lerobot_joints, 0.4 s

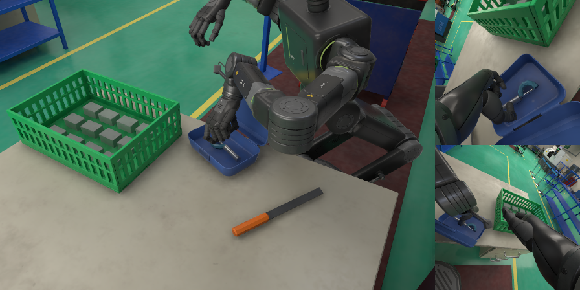R joints 127 38 -73 129 -90 83 -106, 390 -37 267, -4 12 -99, 91 42 1, 0, tips 65 95 80, 23 80 105, 4 85 111, -14 78 106, -32 69 91. L joints 108 41 -96 132 68 -102 108, 411 160 56, -24 7 -97, -91 -37 20, 20, tips 17 -23 107, 17 -72 108, 6 -44 72, -10 -40 63, -22 -40 56. Torso joints 130. Camera 628 934 727, -18 -73 -66, -97 25 0
{"right_j1.pos": 127.0, "right_j2.pos": 38.4, "right_j3.pos": -72.9, "right_j4.pos": 129.4, "right_j5.pos": -90.1, "right_j6.pos": 83.1, "right_j7.pos": -106.4, "right_grip.pos": 0, "right_thumb_x.pos": 64.8, "right_thumb_y.pos": 95.4, "right_thumb_z.pos": 79.6, "right_index_x.pos": 23.4, "right_index_y.pos": 80.3, "right_index_z.pos": 105.0, "right_middle_x.pos": 4.5, "right_middle_y.pos": 84.5, "right_middle_z.pos": 110.9, "right_ring_x.pos": -13.5, "right_ring_y.pos": 78.3, "right_ring_z.pos": 105.9, "right_little_x.pos": -31.6, "right_little_y.pos": 68.8, "right_little_z.pos": 91.0, "left_j1.pos": 108.0, "left_j2.pos": 41.3, "left_j3.pos": -96.2, "left_j4.pos": 132.3, "left_j5.pos": 68.3, "left_j6.pos": -101.9, "left_j7.pos": 108.0, "left_grip.pos": 21, "left_thumb_x.pos": 17.2, "left_thumb_y.pos": -22.6, "left_thumb_z.pos": 106.6, "left_index_x.pos": 16.7, "left_index_y.pos": -71.8, "left_index_z.pos": 107.6, "left_middle_x.pos": 6.1, "left_middle_y.pos": -43.6, "left_middle_z.pos": 72.1, "left_ring_x.pos": -9.9, "left_ring_y.pos": -40.4, "left_ring_z.pos": 62.9, "left_little_x.pos": -21.7, "left_little_y.pos": -39.6, "left_little_z.pos": 55.9, "t1.pos": 129.7}

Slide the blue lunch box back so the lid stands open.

{"right_j1.pos": 127.2, "right_j2.pos": 38.4, "right_j3.pos": -72.7, "right_j4.pos": 129.3, "right_j5.pos": -89.9, "right_j6.pos": 83.2, "right_j7.pos": -106.4, "right_grip.pos": 0, "right_thumb_x.pos": 64.8, "right_thumb_y.pos": 95.4, "right_thumb_z.pos": 79.6, "right_index_x.pos": 23.5, "right_index_y.pos": 80.3, "right_index_z.pos": 104.9, "right_middle_x.pos": 4.5, "right_middle_y.pos": 84.4, "right_middle_z.pos": 110.9, "right_ring_x.pos": -13.6, "right_ring_y.pos": 78.2, "right_ring_z.pos": 105.8, "right_little_x.pos": -32.1, "right_little_y.pos": 69.1, "right_little_z.pos": 91.4, "left_j1.pos": 111.0, "left_j2.pos": 44.7, "left_j3.pos": -101.7, "left_j4.pos": 131.5, "left_j5.pos": 55.0, "left_j6.pos": -97.4, "left_j7.pos": 108.7, "left_grip.pos": 21, "left_thumb_x.pos": 17.2, "left_thumb_y.pos": -22.5, "left_thumb_z.pos": 107.0, "left_index_x.pos": 16.1, "left_index_y.pos": -72.1, "left_index_z.pos": 107.2, "left_middle_x.pos": 6.1, "left_middle_y.pos": -43.6, "left_middle_z.pos": 74.4, "left_ring_x.pos": -9.9, "left_ring_y.pos": -40.6, "left_ring_z.pos": 65.9, "left_little_x.pos": -21.7, "left_little_y.pos": -39.7, "left_little_z.pos": 58.5, "t1.pos": 128.4}
